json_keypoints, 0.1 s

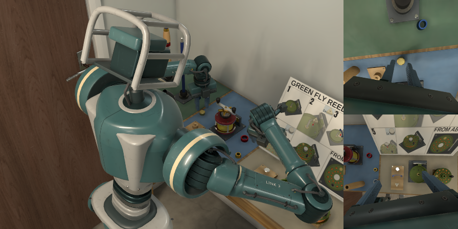R 435 -152 202, 40 8 -92, 26 -96 3, 110. L 540 293 44, -1 0 -100, 94 -33 -1, 31. Base. Camera -523 -843 1336, 47 60 -65, 76 -65 -4
{"right": {"points": [387.9, -162.0, 311.8, 418.4, -89.8, 200.3, 452.2, -214.8, 203.8]}, "left": {"points": [541.1, 293.1, 163.5, 564.1, 284.6, 43.3, 516.1, 301.3, 43.7]}, "base": [0.0, 0.0, 0.000]}

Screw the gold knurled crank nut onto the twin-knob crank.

{"right": {"points": [388.1, -162.0, 311.7, 418.6, -89.8, 200.1, 452.4, -214.8, 203.6]}, "left": {"points": [542.0, 292.5, 143.5, 564.9, 284.0, 23.3, 516.9, 300.7, 23.7]}, "base": [0.1, -0.1, -0.001]}
